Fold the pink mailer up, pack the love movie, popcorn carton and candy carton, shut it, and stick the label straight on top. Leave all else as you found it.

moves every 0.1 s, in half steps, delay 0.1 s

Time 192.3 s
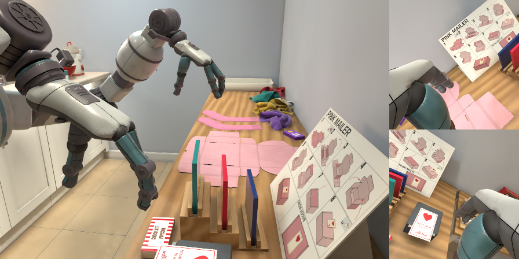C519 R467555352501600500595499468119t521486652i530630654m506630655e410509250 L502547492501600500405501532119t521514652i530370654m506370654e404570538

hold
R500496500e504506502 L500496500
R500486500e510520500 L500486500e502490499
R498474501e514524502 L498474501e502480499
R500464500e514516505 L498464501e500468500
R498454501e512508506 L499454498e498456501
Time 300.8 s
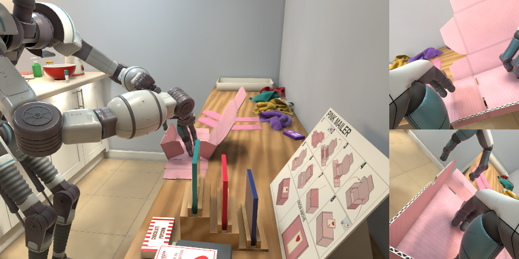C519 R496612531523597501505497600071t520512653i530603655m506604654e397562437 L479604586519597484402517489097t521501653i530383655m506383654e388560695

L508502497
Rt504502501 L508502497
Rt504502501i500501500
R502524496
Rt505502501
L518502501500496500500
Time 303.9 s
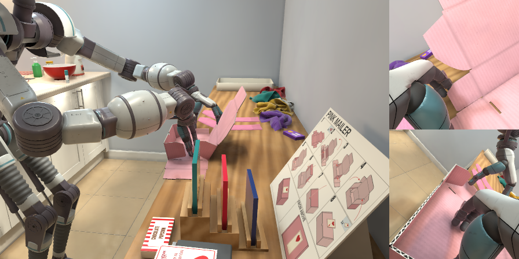C519 R496612530523597501505498600071t520512653i530603654m506603654e397561437 L510606588500597477404507528098t522501654i530382655m506383654e403552689

L431496482494504512500
L447496463490488513500
L466498448488476511500i501501500
L484502442489468508500i501502500
L493504440488470504500
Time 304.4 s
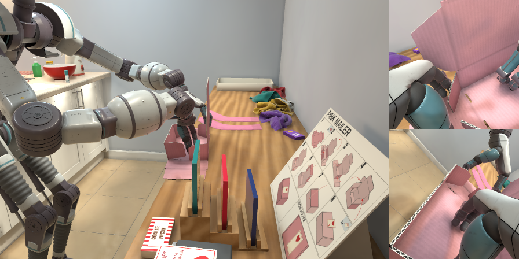C519 R496612531523597501505497600071t520512653i530603654m506603654e397561437 L497605579496595468401501516097t522501654i529384655m506383654e400556689

L498504441487480502500e507536467
L499506443487490502500e508528471
L503504450488498501500
L502506456491500502500i502499500
L502504466493500500500t503500500
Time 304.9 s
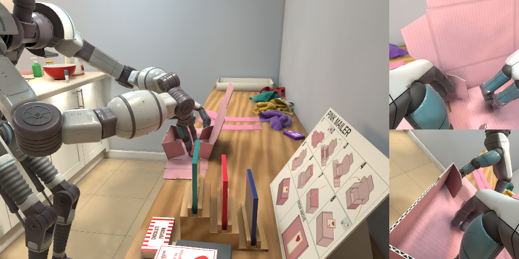C519 R496612530523597501505497600071t520512653i530603654m506603654e397561437 L496605566497591459400500506097t520501654i530384655m506383654e401563682

L502504473t503500500
L503504488497500500500t503500499
Lt502501499i500498500
hold
Lt501502500i499499500
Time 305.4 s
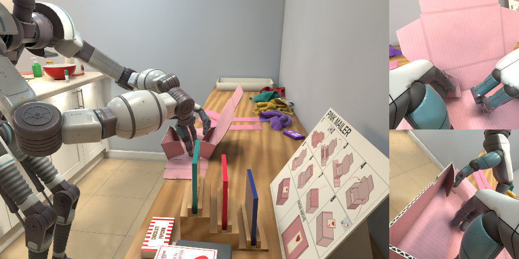C519 R496612530523597501505497600071t520512652i530603654m506603654e397561437 L496605562498590456400501507096t522500653i531383655m506383654e402565680

hold
Lt500502500
L504506499
hold
Li499499499
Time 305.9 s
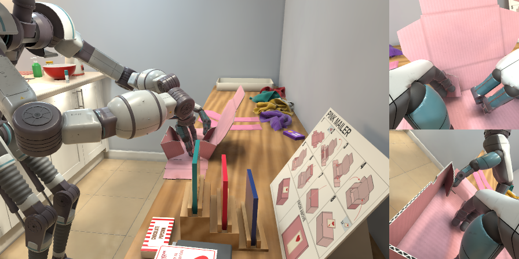C519 R496612530523597501505497600071t520512652i530603654m506603654e397561437 L496605562498590456400501506097t522501653i530383655m506383654e402565680

Lt499501500
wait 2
L503504500
Li500499500
hold
Li501500501
Lt499501501
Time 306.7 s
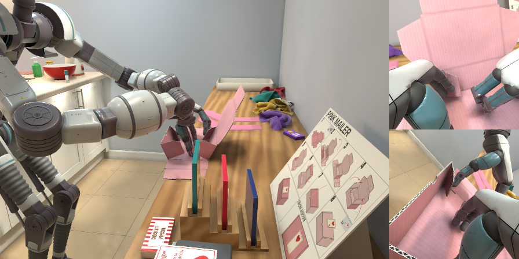C519 R496612530523597501505497600071t520512652i530603654m506603654e397561437 L496605562498590456400501506098t522501653i529383654m506383654e401565680

hold
hold
Lt500499500i500501500m500501500
Lt500492500i500505500m500503500
Lt500484501i500510501m500506500
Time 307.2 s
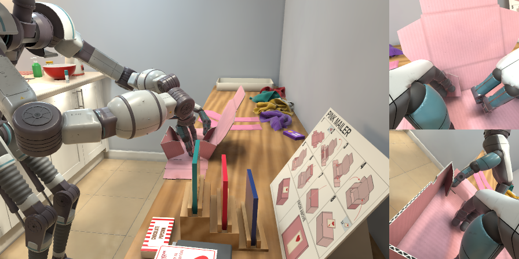C519 R496612530523597501505497600071t520512652i530603654m506603654e397561437 L496605562498590456400501506096t521500654i530384655m506384654e401565680

Lt501483500i500510501
Lt501493500i500504500m500502500
Lt500503500i500498500m500498500
Lt500509500i500494500m500497500
Lt500510499i500494499m500497500
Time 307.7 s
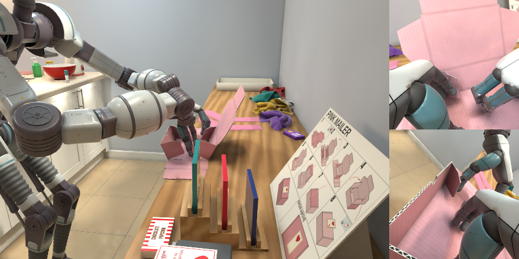C519 R496612530523597501505497600071t520512652i530603654m506603654e397561437 L496605562498590456400501506076t522487655i530392656m506388654e401565680

Lt500508499i500495499m500498500
Lt500507499i500496499m500498500
Li500496500
Lt500504500
Lt500503500m500499500
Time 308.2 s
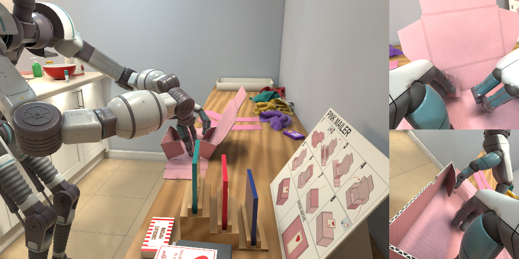C519 R496612530523597501505497600071t520512652i530603654m506603654e397561437 L496605562498590456400501506091t521496654i530386655m506385654e401565680

Lt500503500
hold
Li500499500
hold
hold
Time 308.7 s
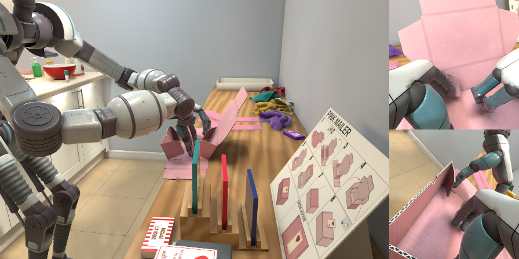C519 R496612530523597501505497600071t520512652i530603654m506603654e397561437 L496605562498590456400501506094t521499654i530385655m506384654e401565680

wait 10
L506504521504500502500
L507504542508500501500
L507502550510500500500
L505502539507500500500
L505502529506500501500
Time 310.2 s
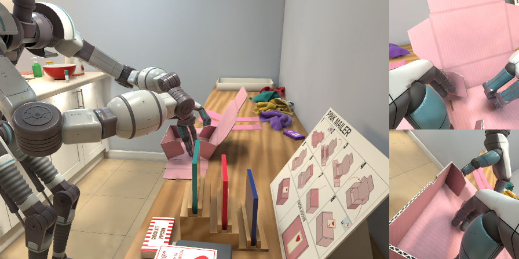C519 R496612530523597501505497600071t520512653i530603654m506603654e397561437 L497605571498592461400500506095t521499654i530385655m506384654e400562685

L506502528506500501500t500499500
L507490540510500500500t500502500i500499500m500499500e498472524
L511476557514500499500e500460530
L525458569519502498500e507450530
L542448569521506501500
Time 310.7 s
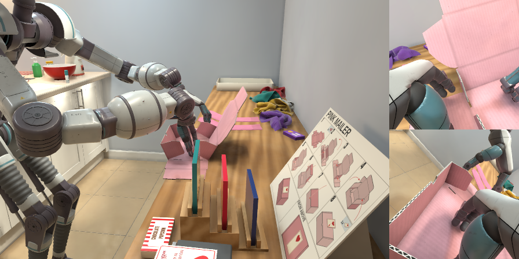C519 R496612530523597501505497600071t520512652i530603654m506603654e397562437 L499600584499596471400501507097t521501654i530384655m506383654e400554691

L567440552524510502500
L586442530524512502500
L598444516522514503500
L602444513522516503500
L602442513524516502500
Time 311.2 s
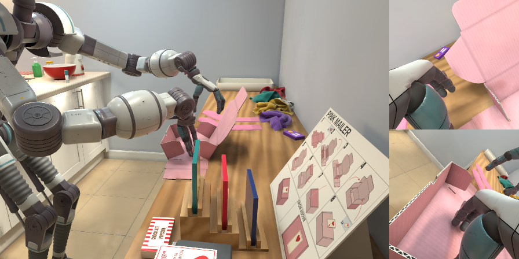C519 R496612530523597501505497600071t520512652i530603654m506603654e397561437 L519585594494599491402496518098t521501654i530384655m506383654e414545684

L594448512523514500500e567460446
L560468507
L525490503
L503504500502500499500
hold
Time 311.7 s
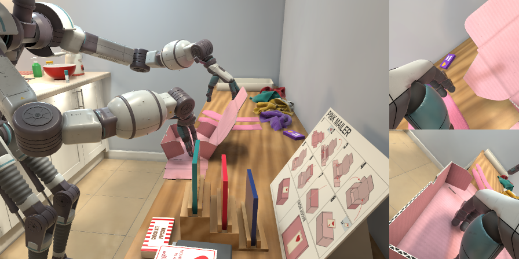C519 R496612530523597501505497600071t520512652i530603654m506603654e397562437 L531577596494600501403494523098t521501654i530384655m506383654e424539676

L505504496m500502500
R503524498 L514512482t500497500i500503500m500505500
L522516466t500493500i500506500m500508500
L518514444t500490499i500509499m500510500
L507508430t500491499i500510499m500511500
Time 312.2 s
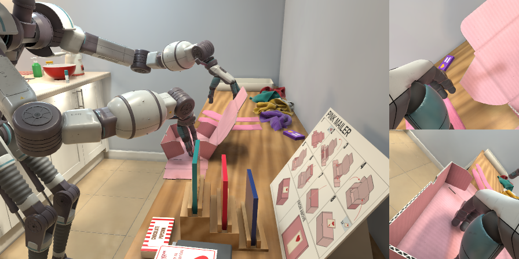C519 R496612531523597501505498600071t520512653i530603654m506603654e397562437 L534579590494600501403494523083t521494654i530390655m506391654e427541671

L482498430499500496500t500491500i500510500m500511500
L462490446498500491500t500491500i500506500m500505500
L444482472498500487500t500496500i500505500m500504500e475504534
L435480494496500485500t500497500i500499500
L434482505495500486500i500502500m500501500
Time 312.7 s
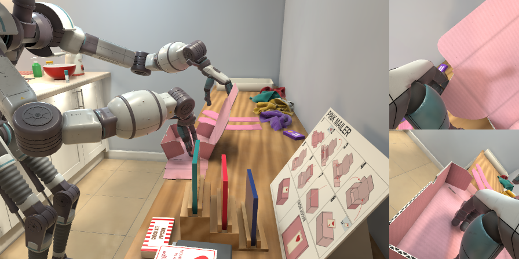C519 R496612530523597501505498600071t520512652i530603654m506603654e398561437 L523575579503600500403503523063t521484653i530400654m506402655e424543673

L437490503494500489500t500491499i500507499m500503499
L442496503497500490500t501483498i500513499m500506499
L447500503498502491500t501482498i500512499m500507499
L462502503t500506501i500496501m500498501
L481504502499500498500i500490501m500495501
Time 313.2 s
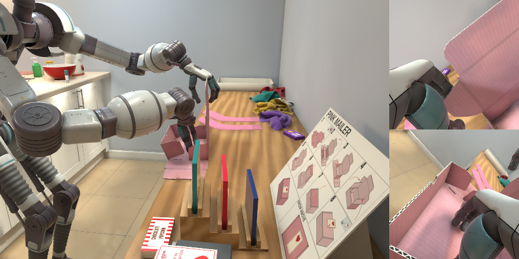C519 R496612530523597501505498600071t520512653i530603654m506603654e397562437 L508573579513599497404513524040t522469652i530410654m506407654e415544683

L507504500i500490501
L525506496501500504500i500497500e513494490
L535504496i500501500
L534504499501500504500
L533506510501500504500
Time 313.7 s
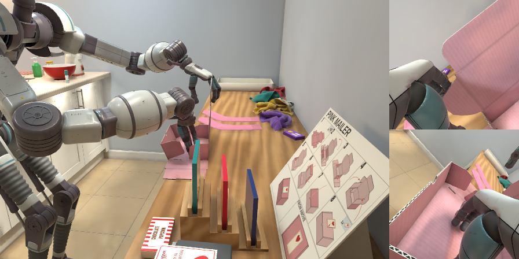C519 R496612530523597501505497600071t520512652i530603654m506603654e397561437 L512573579511599497403511523059t522481653i530402655m506403655e417544681

L532504526501500504500
L530504553
L520508573
L484520562494494489500
L446532531489490476500e422510566
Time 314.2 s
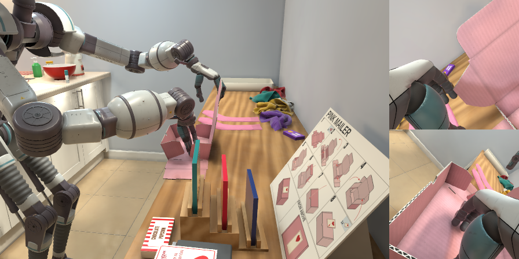C519 R497612530523597501505498600071t520512652i530603654m506603654e397561437 L516574592512599497403512522059t522481653i530402655m506403655e412542688

L414542500486488468500
L406540481486488465500
L401544472485488466500
L403542471483488465500
L401544472485488464500e421562512
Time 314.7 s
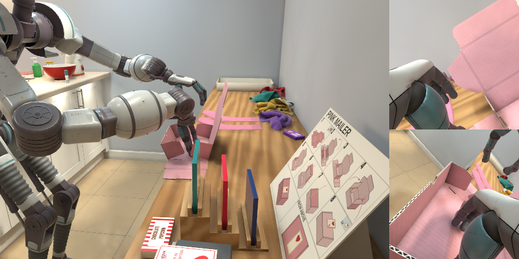C519 R496612530523597501506498600071t520512652i530603654m506603654e397561437 L493583588541590487410542508059t522481653i530402655m506403655e390552698

L403544471485488464500e424568500
L408546464485488466500e426580486
L418550454487488470500e430592468
L447552437491492479500e458594444
L480546424494496489500e490584430
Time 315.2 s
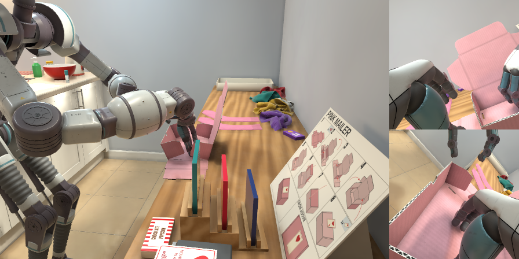C519 R496612531523597501505497600071t520512652i529603654m506603654e397562437 L473593578565574483424565494059t522481653i530402655m506403655e374572693

L516528432
L538508451
L546494475
L539492488
L519498498
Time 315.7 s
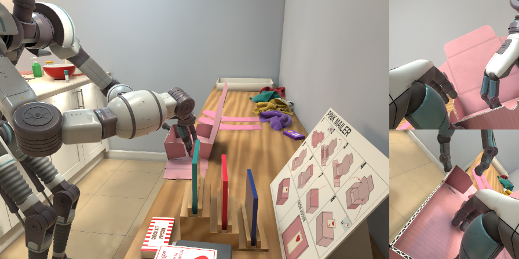C519 R496612530523597501506498600071t520512652i530603654m506603654e397562437 L480595567566573483425566493059t521482653i530402655m506403655e379581681

L498502501t500499500
L486504515e492488519
L485502534e485474536
L490502560503498500500e477460553
L495504579504496499500e470450560
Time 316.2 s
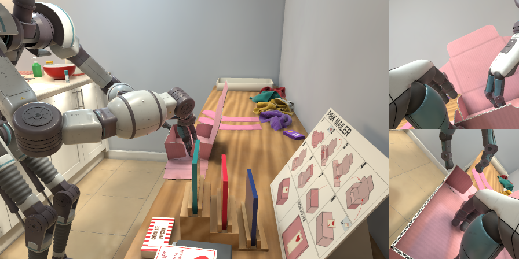C519 R496612530523597501506497600071t520512652i530603654m506603654e398562437 L477595574566573483425566493059t521481653i530402655m506403655e376576688

L502520586509490498500e470460550
L510538583510486497500e474476532
L515552576515482496500e478492517
L517554572516480498500e480500507
L518556574518480497500e482504503
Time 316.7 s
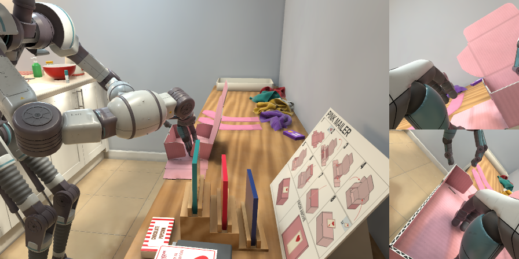C519 R496612530523597501506497600071t520512652i530603654m506603654e397561437 L479603595569572499428569491059t521481653i530402655m506403655e369570696

L516552568515482496500e487504502
L511536544510488497500
hold
hold
hold
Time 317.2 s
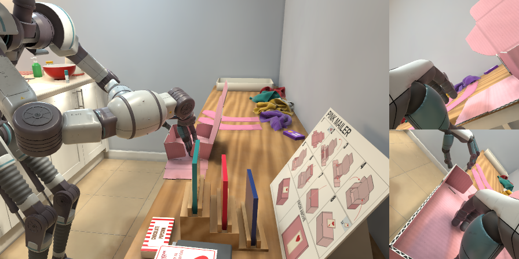C519 R496612530523597501506497600071t520512652i530603654m506603654e397562437 L480610605570570510430571490059t521481653i530402655m506403655e367570697

hold
L526514498
L548520497
L555506496498500501500
L545480496496500501500
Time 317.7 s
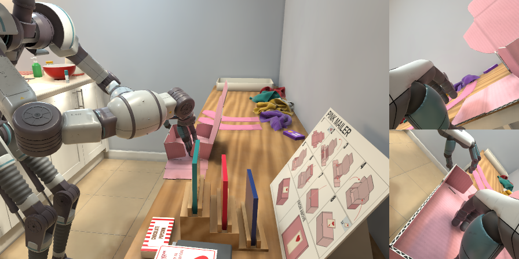C519 R496612530523597501506498600071t520512652i530603654m506603654e397562437 L487612605570570510430571490059t521481653i530402655m506403655e370573694

L526452498490500500500e518484507
L510434497487500500500e512476516
L504426492484500499500e511476514
L502428483484500502500e513482508
L505432471481502512500e523486500
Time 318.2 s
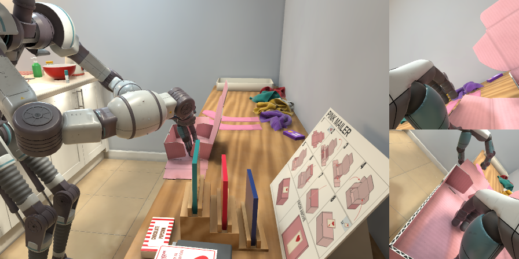C519 R497612531523597501506498600071t520512652i530603654m506603654e397562437 L490596603570571502430569482060t521482653i530402655m506403655e374568696

L511436462480504520500e533486497
L512448453479508529500e542484493
L514458449479512531500e546482491
L513470448480514533500t501498500e546482488
L513476445481516534500e548482484
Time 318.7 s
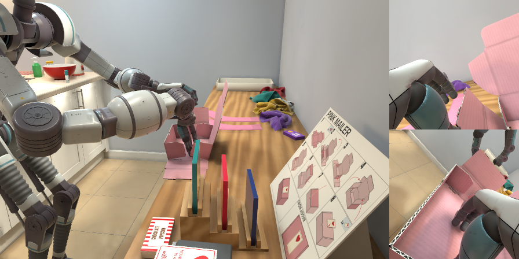C519 R497612531523597501506498600071t520512652i529603654m506603654e398562437 L491583590552584483415548477060t521482653i530402655m506403655e384564694

L512486443483518533500e548484484
L511494444484520532500
L508502454489526528500
L503502465491532522500
L496510481492536513500
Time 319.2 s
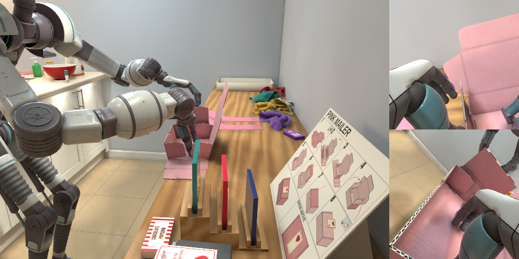C519 R497612530523597501506498600071t520512652i530603654m506603654e398562437 L491581577524591466403523492058t521480653i530402655m506403655e394560691

L490514493496538505500
L490514503499540496500
L495514506500540490500t500501500
L499514508501538484500i500501500
L500514510503536480500
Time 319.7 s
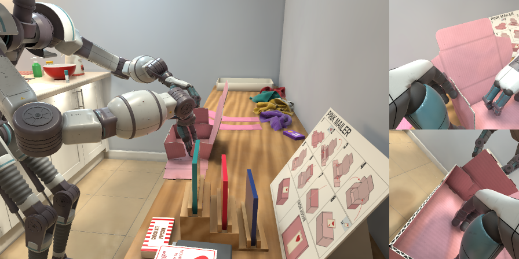C519 R497612530523597501506498600071t520512652i529603654m506603654e398562437 L488583576515590460407527525058t522481653i530402655m506403655e390550700

L503512510503536480500
L506510511503534480500e497452525
L507512510503534478500
L506512508503534478500
L508512507503532480500
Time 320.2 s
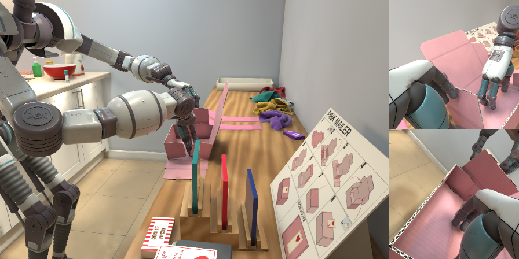C519 R497612530523597501506498600071t520512652i529603654m506603654e398562437 L489586579520588458426542552058t522481653i529403655m506403655e389539706

L510508507501530482500i501500500
L509508506502526483500
L511506504502522486500
L510506503502520489500e509488498
L510506503502518489500i500499499e498520494
